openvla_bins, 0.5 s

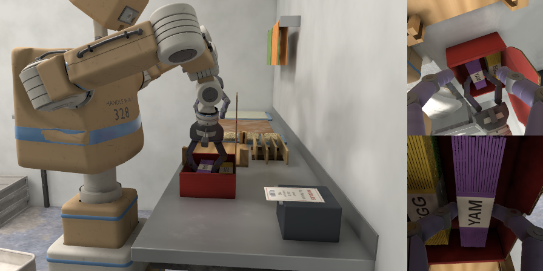R 4 93 972, -4 89 46, -99 -9 9, 35, tips 0 -26 146, 0 25 147. L 29 -63 1127, 6 96 -26, 94 -14 -32, 51, tips 0 34 146, 0 -33 146. Base. Camera 343, 0 -98 -21

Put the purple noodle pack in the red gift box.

129 129 129 128 128 128 74 128 117 131 128 144 133 128 128 128 128 128 128 104 128 128 128 128 128 128 128 128 128
